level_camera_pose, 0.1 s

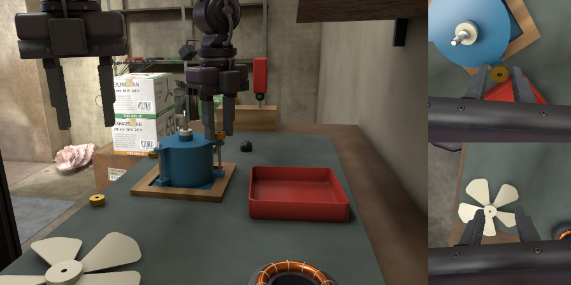R -159 87 413, 0 100 0, 99 0 17, 42. L 5 164 622, 0 100 0, 79 0 61, 33. Base. Camera 1131, -1 29 96, 100 3 0
R460522353500600500599500517042 L501541406500600500579500561033 B500500500

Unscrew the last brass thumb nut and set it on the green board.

L501541406500600500598500518033
